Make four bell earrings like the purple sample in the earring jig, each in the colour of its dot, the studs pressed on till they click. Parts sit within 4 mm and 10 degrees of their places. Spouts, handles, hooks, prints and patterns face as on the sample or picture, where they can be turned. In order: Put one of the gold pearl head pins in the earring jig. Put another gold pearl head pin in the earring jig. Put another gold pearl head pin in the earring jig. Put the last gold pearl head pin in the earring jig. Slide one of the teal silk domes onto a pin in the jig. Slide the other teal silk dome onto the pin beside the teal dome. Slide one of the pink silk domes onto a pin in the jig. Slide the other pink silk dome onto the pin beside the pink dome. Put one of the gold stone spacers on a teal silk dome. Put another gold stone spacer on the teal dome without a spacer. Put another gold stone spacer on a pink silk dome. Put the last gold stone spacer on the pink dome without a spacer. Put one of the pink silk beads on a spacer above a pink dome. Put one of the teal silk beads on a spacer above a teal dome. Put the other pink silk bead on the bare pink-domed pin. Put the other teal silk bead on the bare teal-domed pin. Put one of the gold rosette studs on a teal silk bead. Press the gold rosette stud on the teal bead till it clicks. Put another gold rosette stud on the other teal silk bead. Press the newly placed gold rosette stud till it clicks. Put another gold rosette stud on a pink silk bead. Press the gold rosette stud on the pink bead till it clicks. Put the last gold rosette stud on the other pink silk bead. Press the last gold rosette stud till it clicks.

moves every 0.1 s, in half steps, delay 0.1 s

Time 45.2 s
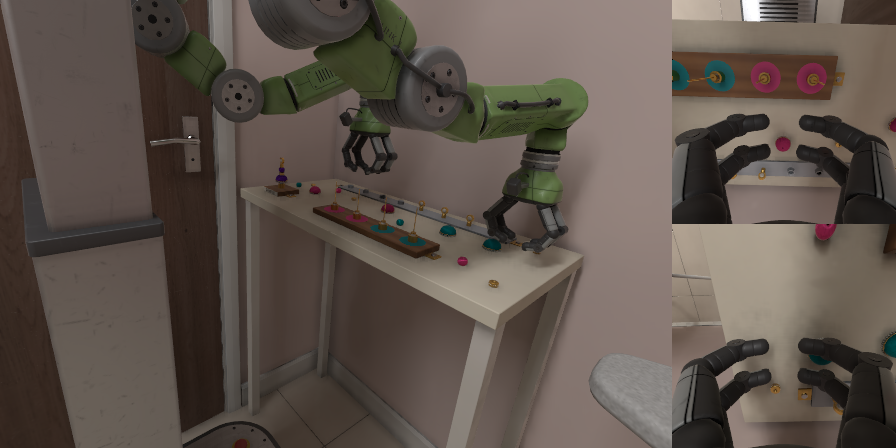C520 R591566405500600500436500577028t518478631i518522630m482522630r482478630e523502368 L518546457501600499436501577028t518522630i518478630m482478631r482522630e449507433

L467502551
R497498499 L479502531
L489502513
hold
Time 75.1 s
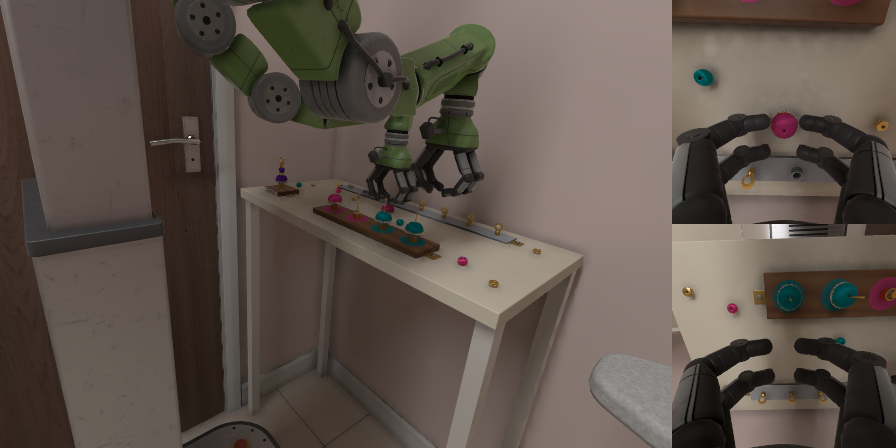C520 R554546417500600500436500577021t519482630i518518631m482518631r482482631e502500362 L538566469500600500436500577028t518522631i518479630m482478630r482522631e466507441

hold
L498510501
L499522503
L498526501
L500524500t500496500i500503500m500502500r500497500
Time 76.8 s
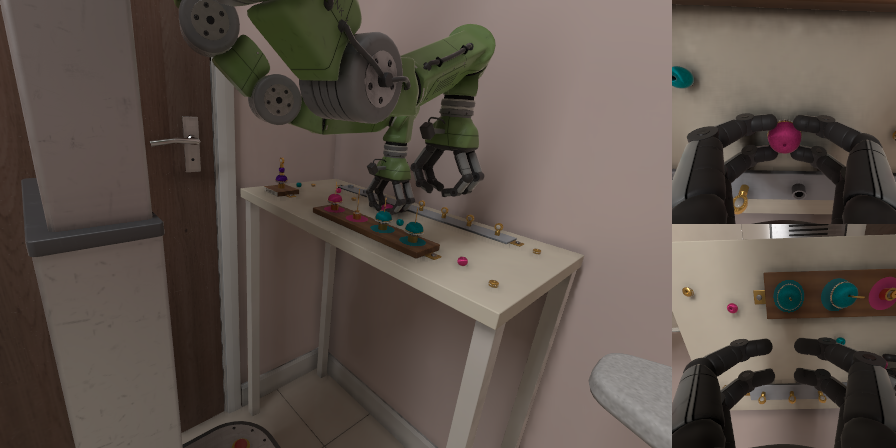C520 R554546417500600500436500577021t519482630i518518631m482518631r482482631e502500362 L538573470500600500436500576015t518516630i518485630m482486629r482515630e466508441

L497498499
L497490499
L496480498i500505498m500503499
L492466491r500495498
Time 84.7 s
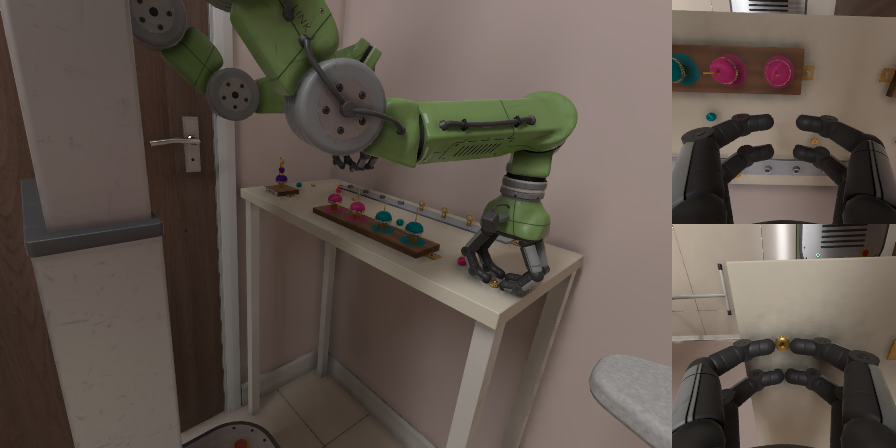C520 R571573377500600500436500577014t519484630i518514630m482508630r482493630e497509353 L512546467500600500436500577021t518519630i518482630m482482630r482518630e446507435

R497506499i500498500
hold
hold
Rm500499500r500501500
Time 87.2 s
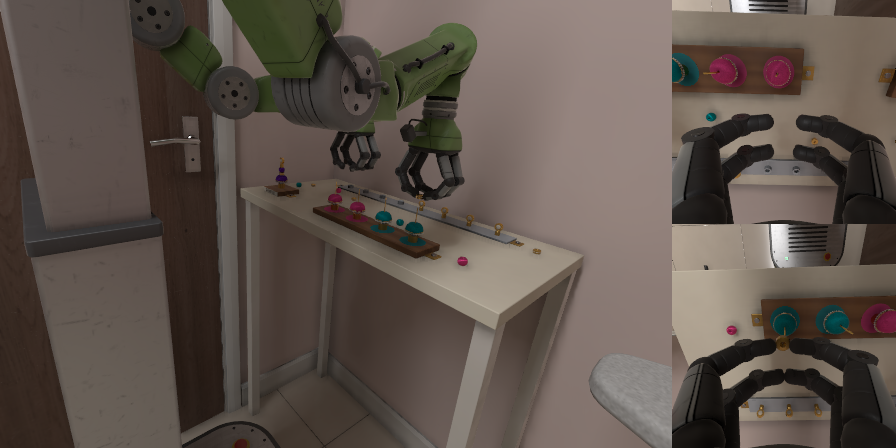C520 R545548412500600500436500577012t519485630i518513631m482507630r482493630e495503356 L512546467500600500436500577021t518519630i518482630m482482630r482518630e446506435

R498506501
hold
hold
R498506497
R499514498
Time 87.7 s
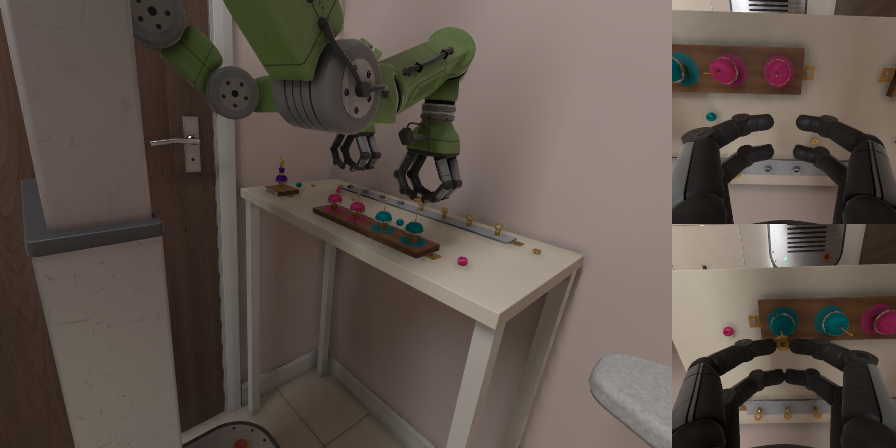C520 R545549413500600500436500577012t519485630i518513631m482507630r482493630e495504356 L512546467500600500436500577021t518519630i518482630m482482630r482518630e446506435

R499514498
R499512498
R499514498
R499514498
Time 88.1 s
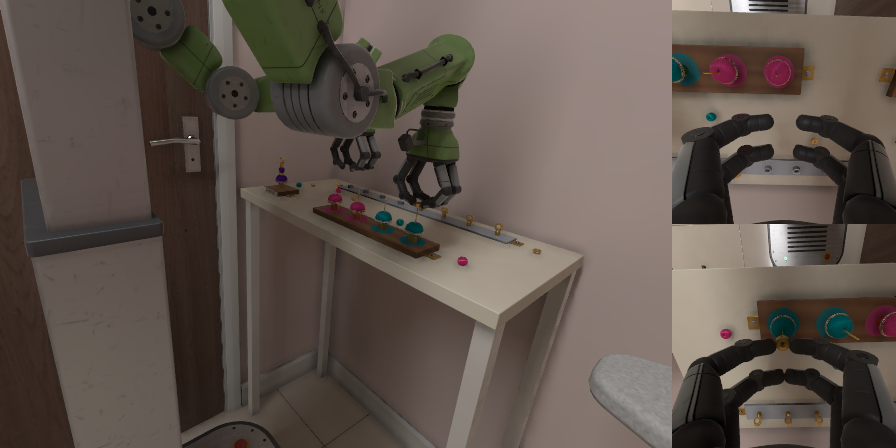C520 R545552412500600500436500577012t519485630i518513631m482507630r482493630e495505355 L512546467500600500436500577021t518519630i518482630m482482630r482518630e446506435

R497518499
R498522501
R498522501
R499520498
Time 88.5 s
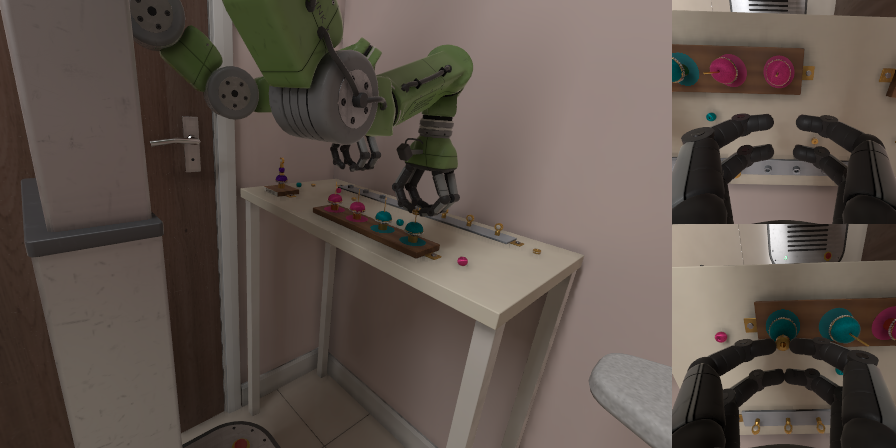C520 R545556413500600500436500577012t519485630i518513631m482507630r482493630e495507355 L512546467500600500436500577021t518519630i518482630m482482630r482518630e446506435

R499514498
R499508498
hold
hold
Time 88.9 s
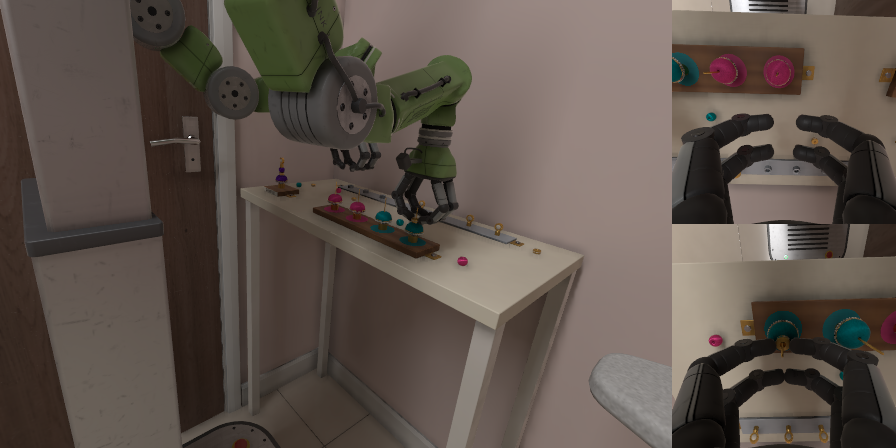C520 R545560413500600500436500577012t519485630i518513631m482507630r482493630e495508355 L512546467500600500436500577021t518519630i518482630m482482630r482518630e446506435

hold
R497500499
Rt500500499i500499500
Rt500499500i500501500m500501500r500499500
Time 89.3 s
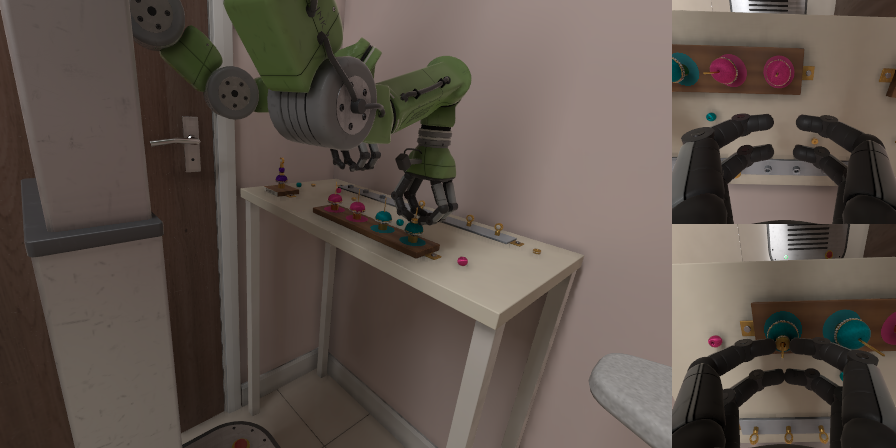C520 R545560413500600500436500577012t519485630i518513631m482507630r482493630e495508355 L512546467500600500436500577021t518519630i518482630m482482630r482518630e446506435

Rt500498500i500502500m500502500r500498500
R499498498t500497500i500503500m500503500r500497500
R499494498t500497500i500504500m500504500r500496500
R499488498t500497500i500504500m500509500r500491500
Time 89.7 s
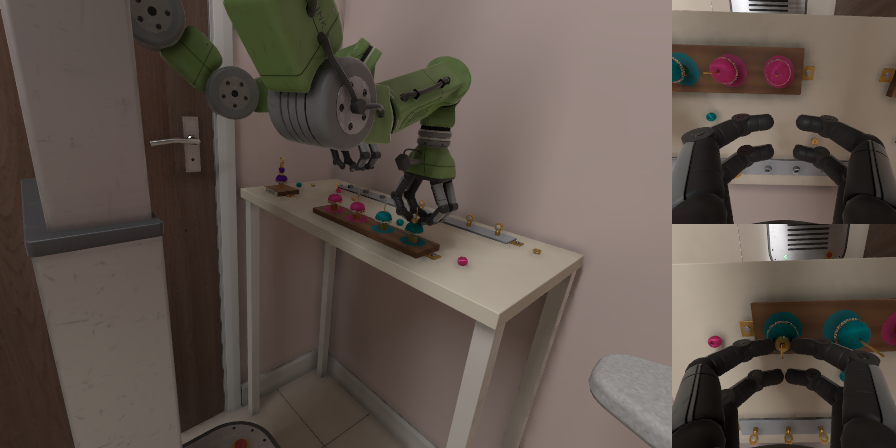C520 R545560413500600500436500577016t519483630i518515631m482509630r482491630e494508355 L512546467500600500436500577021t518519630i518482630m482482630r482518630e446506435

R500480500t500499501m500508501r500492501
R507470500
R519464501
R542474501
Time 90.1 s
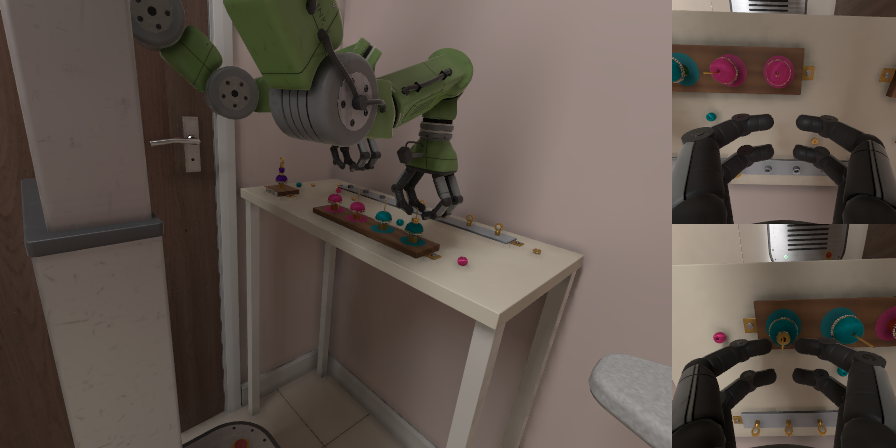C520 R545556413500600500436500577022t519481631i518519631m482517630r482483630e495507355 L512546467500600500436500577021t518519630i518482630m482482630r482518630e446506435

R564490502m500501500r500499500
R583506503t500500499
R594520503
R600526505
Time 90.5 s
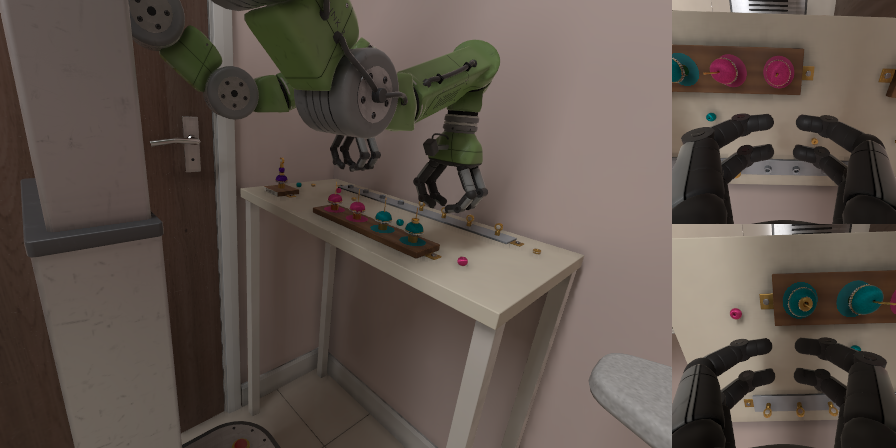C520 R558553413500600500436500577022t519481631i518519631m482518631r482482631e503505362 L512546467500600500436500577021t518519630i518482630m482482630r482518630e446506435

R600526505
R600526505
R601526504e577478534
R600526505e579470533
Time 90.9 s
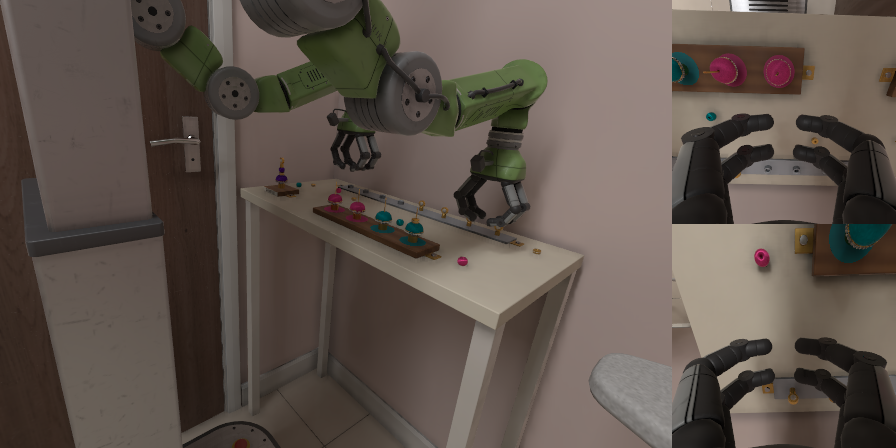C520 R580559414499600500436499577022t519481630i518519631m482518631r482482631e518503370 L512546467500600500436500577021t518519630i518482630m482482630r482518630e446506435

R597524504
R588522504
R576518504
R553514504
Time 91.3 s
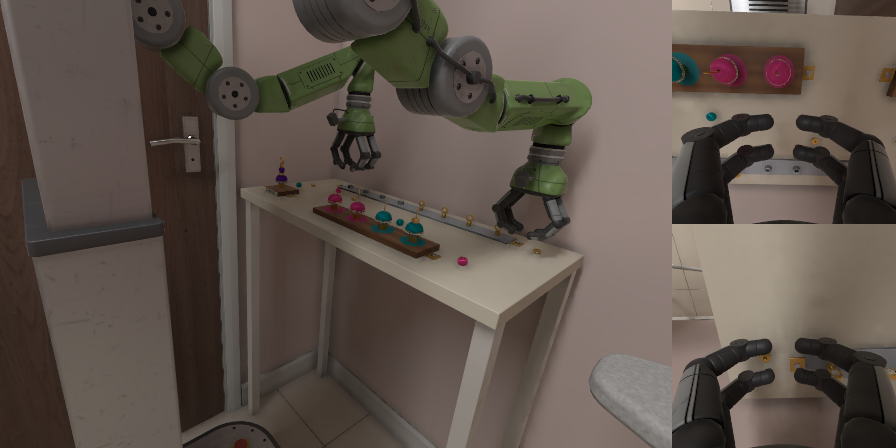C520 R601565415499600500436499577022t519481630i518519631m482518631r482482631e535496376 L512546467500600500436500577021t518519630i518482630m482482630r482518630e446507435

R532508503
R512502500
hold
R497498499
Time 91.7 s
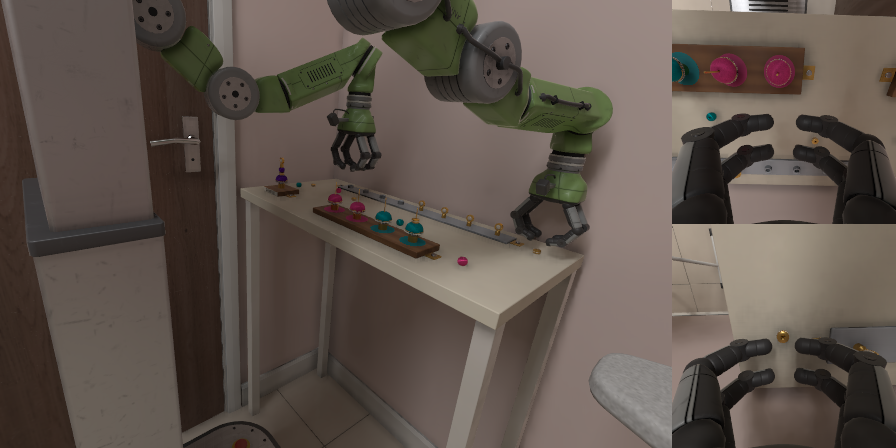C520 R610567416499600500436500577022t519481630i518519631m482518631r482482631e543492379 L513546467500600500436500577021t518519630i518482630m482482630r482518630e445507435

hold
hold
R499508498
R499518498
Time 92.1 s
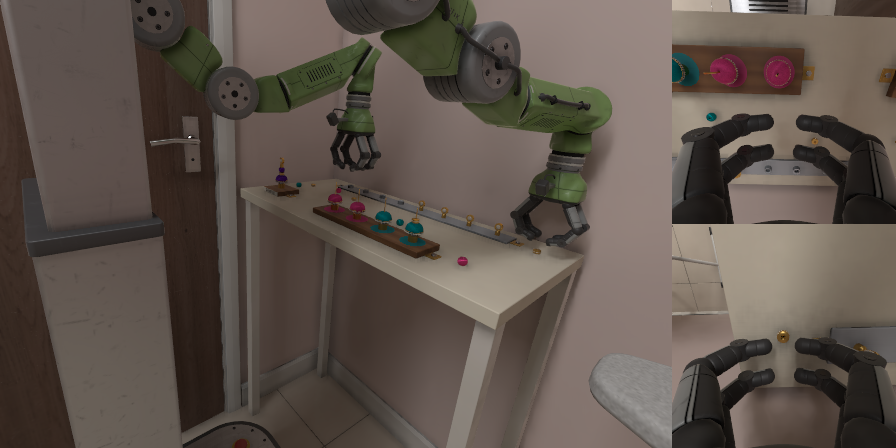C520 R610567416500600500436500577022t519481630i518519631m482518631r482482631e543492379 L512546467500600500436500577021t518519630i518482630m482482630r482518630e446506435

R497524499
R497524499t500503500i500497500m500497500r500503500
R498516501t500505500i500495500m500495500r500505500
R497508499i500495500m500495500r500505500
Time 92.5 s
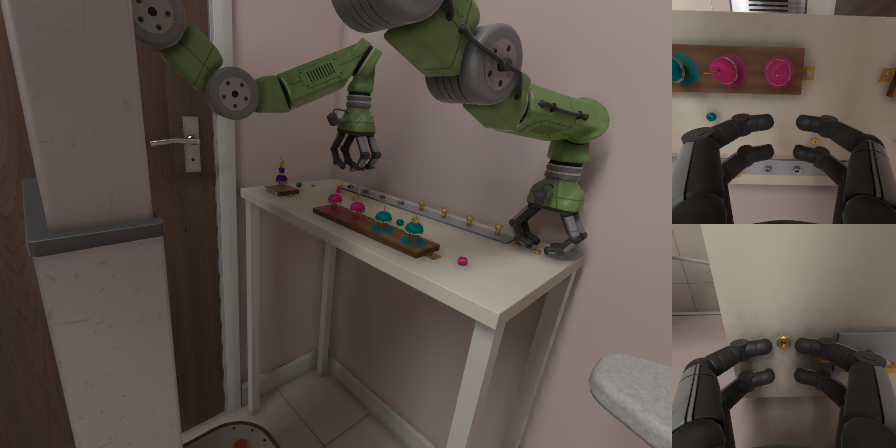C520 R610572416500600500436500577021t519482630i518518631m482518631r482482631e544492379 L512546467500600500436500577021t518519630i518482630m482482630r482518630e446507435

R497504499t500504500i500495500m500495500r500505500
Ri500495500m500495500r500505500
Rt500498500i500501500m500495500r500505500
Ri500501500m500495500r500505500
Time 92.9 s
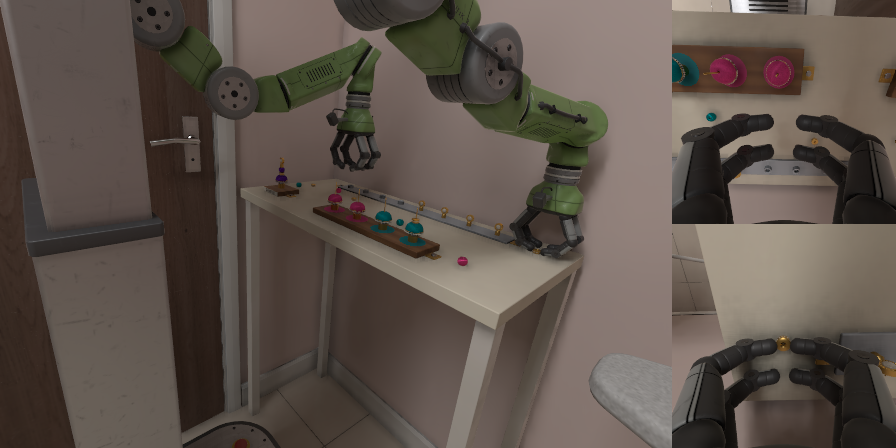C520 R610573416500600500436500577011t519486630i518514631m482512630r482488630e544492380 L512546467500600500436500577021t518519630i518482630m482482630r482518630e446506435

R496504498m500495500r500505500
R496504498m500496500r500504500
R496506498t500501500i500499500m500499500r500501500
Rt500502500
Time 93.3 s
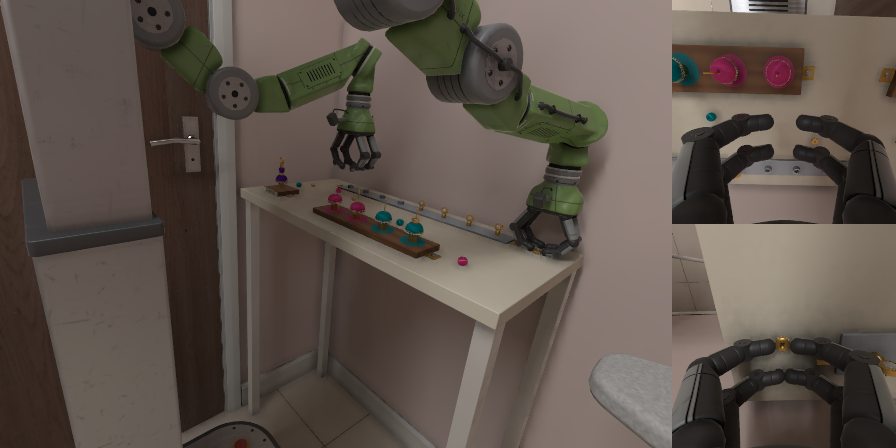C520 R610573416500600500436500577014t519484630i518514630m482507630r482493630e544492380 L512546467500600500436500577021t518519630i518482630m482482630r482518630e446506435

hold
Ri500498500
hold
hold
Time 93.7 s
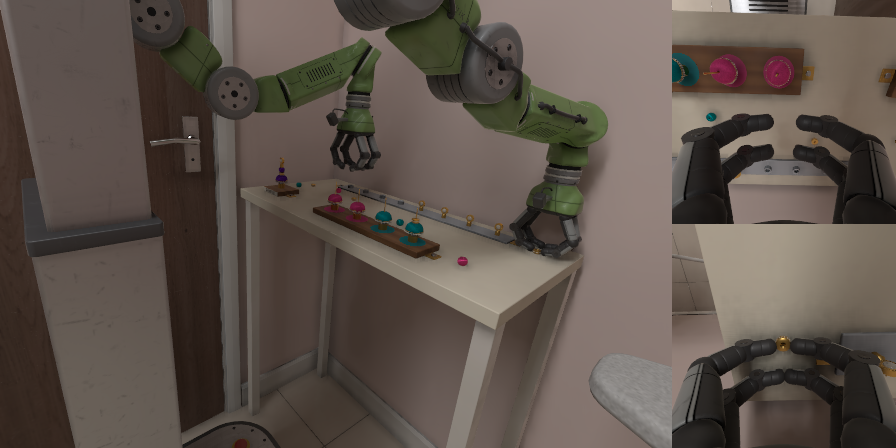C520 R610573416500600500436500577012t519486630i518514630m482507630r482493630e544492380 L512546467500600500436500577021t518519630i518482630m482482630r482518630e446507435

R496498498
R493488500
R482470501
R467456503
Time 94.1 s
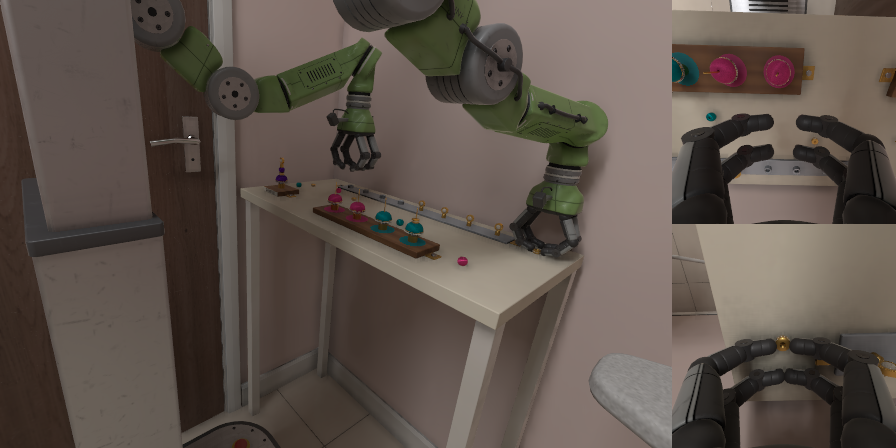C520 R610572416500600500436500577012t519486630i518513630m482507630r482493630e544492379 L512546467500600500436500577021t518519630i518482630m482482630r482518630e446507435

R443456505
R423460510
R408464512
R402468515
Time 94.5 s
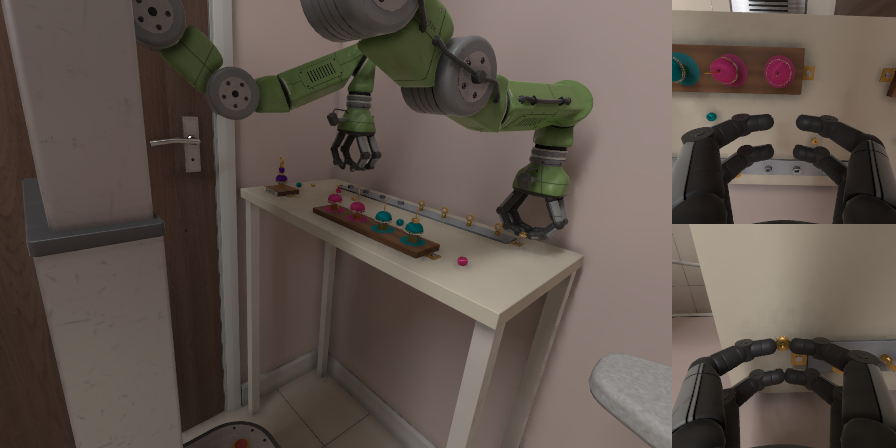C520 R599564417501600500436500577012t519486630i518513630m482507630r482493630e533497376 L512546467500600500436500577021t518519630i518482630m482482630r482518630e446506435

R399472517
R399472517
R400472514
R399472513
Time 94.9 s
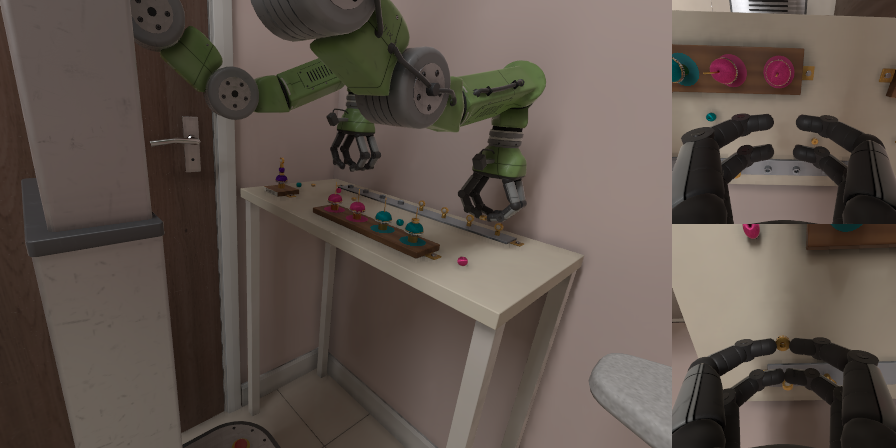C520 R579557421501600500436500577012t519486630i518513630m482507630r482493630e518502372 L512546467500600500436500577021t518519630i518482630m482482630r482518630e446506435

R397472514
R398472515
R400472514
R400472514
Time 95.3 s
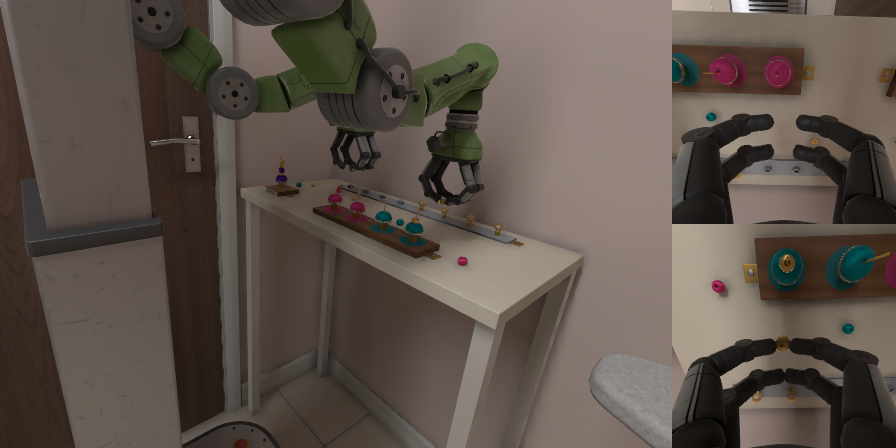C520 R557551424501600500436500577012t519486630i518513630m482507630r482493630e506503367 L512546467500600500436500577021t518519630i518482630m482482630r482518630e446506435

R406476513
R415484512
R434498510
R455508506
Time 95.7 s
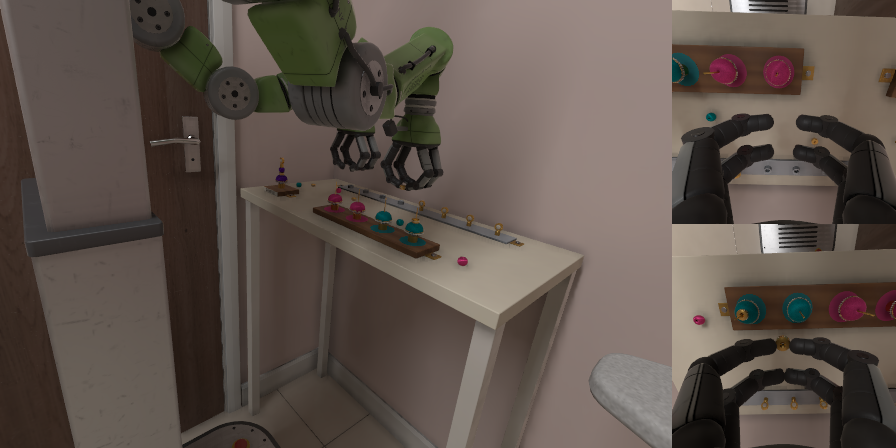C520 R538546427501600500436500577012t519486630i518513630m482507630r482493630e498503363 L512546467500600500436500577021t518519630i518482630m482482630r482518630e446506435

R476512502
R491512501
R497508499
hold
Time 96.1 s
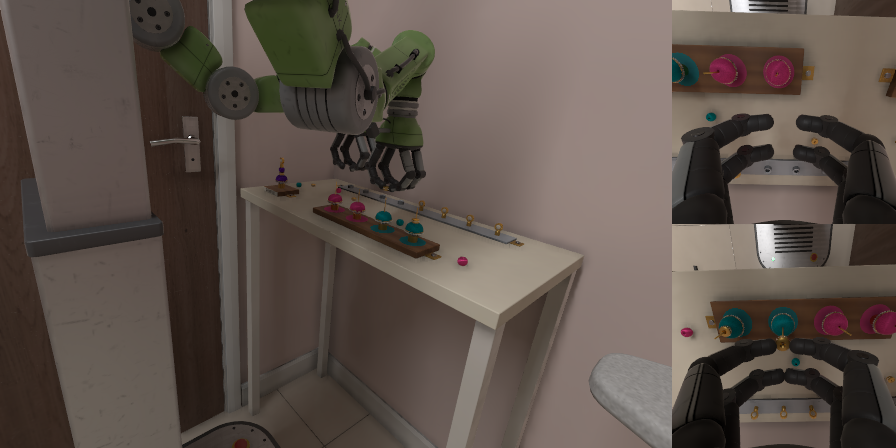C520 R532549428500600500436500577012t519486630i518513630m482507630r482493630e497504362 L512546467500600500436500577021t518519630i518482630m482482630r482518630e446506435

hold
hold
R499504498
R499512498
R499514498
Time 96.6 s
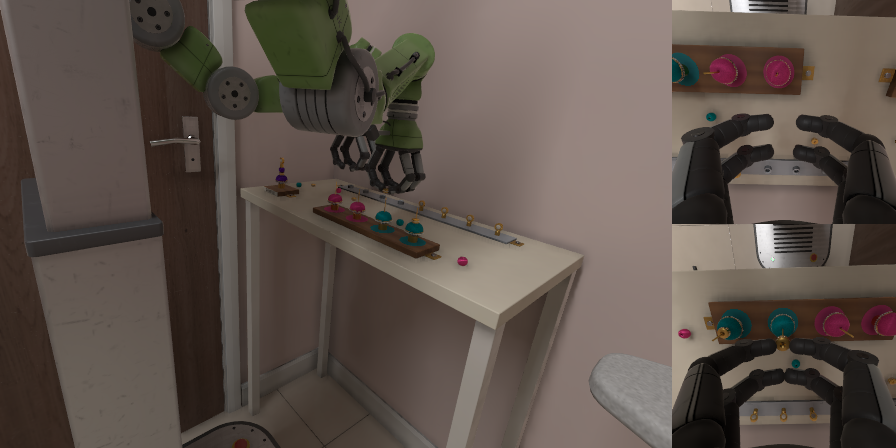C520 R532550428500600500436500577012t519486630i518513630m482507630r482493630e497505361 L512546467500600500436500577021t518519630i518482630m482482630r482518630e446506435

R499512498e499500498
R500512500e500498500
R499516498
R499520498
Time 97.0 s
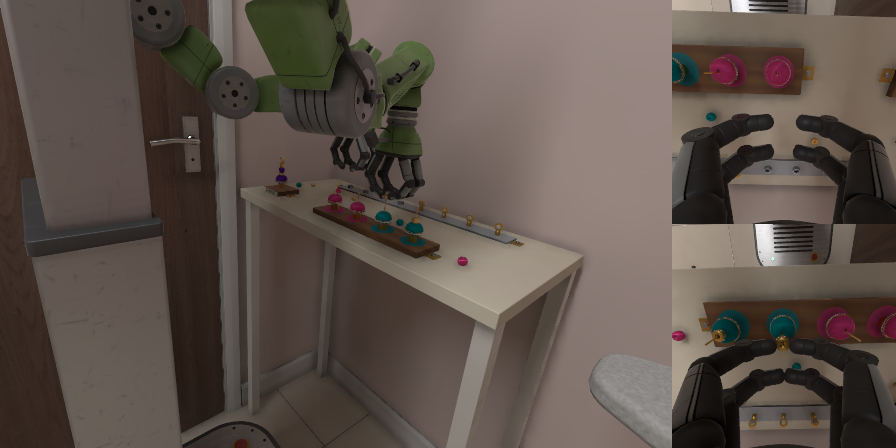C520 R532553428500600500436500577012t519486630i518513630m482507630r482493630e496505361 L512546467500600500436500577021t518519630i518482630m482482630r482518630e446506435

R497522499
R499522498
R499520498
R499514498
